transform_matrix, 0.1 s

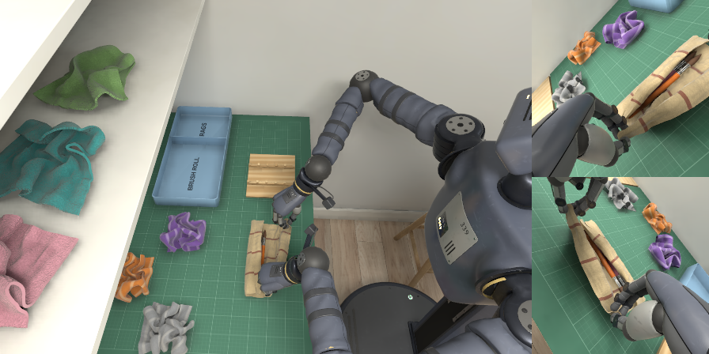R 470 -181 844, -8 -2 -100, 90 42 -8, 0, tips 15 41 123, 23 56 124, 7 55 124, -11 42 58, -22 41 52. L 501 24 849, -11 1 -99, -98 18 11, 2, tips 16 -40 123, 24 -57 125, 7 -56 124, -10 -42 58, -22 -42 52. Base. Camera 513 447 1840, 3 -63 -78, -100 -4 0
right matrix: -0.419 0.905 -0.080 0.470 0.908 0.418 -0.024 -0.181 0.011 -0.083 -0.997 0.844; gripper: 0.000; thumb: 0.015 0.041 0.123; index: 0.023 0.056 0.124; middle: 0.007 0.055 0.124; ring: -0.011 0.042 0.058; little: -0.022 0.041 0.052
left matrix: -0.175 -0.979 -0.106 0.501 -0.984 0.176 0.006 0.024 0.013 0.105 -0.994 0.849; gripper: 0.002; thumb: 0.016 -0.040 0.123; index: 0.024 -0.057 0.125; middle: 0.007 -0.056 0.124; ring: -0.010 -0.042 0.058; little: -0.022 -0.042 0.052
base: 0.000 0.000 0.000

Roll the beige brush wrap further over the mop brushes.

right matrix: -0.402 0.909 -0.106 0.481 0.915 0.402 -0.024 -0.180 0.021 -0.107 -0.994 0.854; thumb: 0.015 0.044 0.122; index: 0.023 0.055 0.124; middle: 0.006 0.054 0.124; ring: -0.011 0.042 0.057; little: -0.021 0.041 0.052
left matrix: -0.166 -0.977 -0.132 0.506 -0.986 0.168 -0.005 0.023 0.027 0.129 -0.991 0.853; gripper: 0.000; thumb: 0.016 -0.042 0.122; index: 0.023 -0.055 0.124; middle: 0.006 -0.055 0.123; ring: -0.011 -0.042 0.058; little: -0.021 -0.041 0.053
